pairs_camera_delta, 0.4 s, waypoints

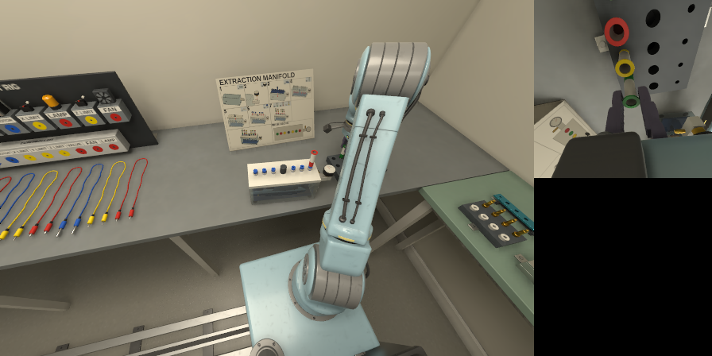R 318 -132 764, 0 62 79, 20 77 -61, 20. Base. Head -15 52. Camera 607, 0 -62 -79

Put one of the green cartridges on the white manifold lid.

position x=-30 y=-34 z=-75 grip=-20 | base forward=+0 left=+0 turn_left=-0.1
